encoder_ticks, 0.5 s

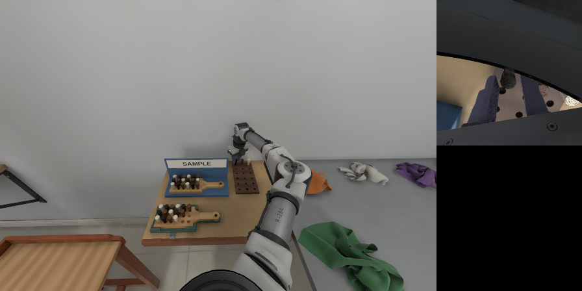R joints 38 90 -98 62 94 -79 -10, 902 -76 54, 7 4 -100, 55 -83 1, 28. Torso joints 642. Base. Camera 257 4 648, 80 3 -60, 4 -100 0
2485,3070,938,2756,3115,1155,1934,28,642,0,0,2048

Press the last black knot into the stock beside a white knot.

2489,3077,946,2761,3119,1145,1935,0,642,0,0,2048
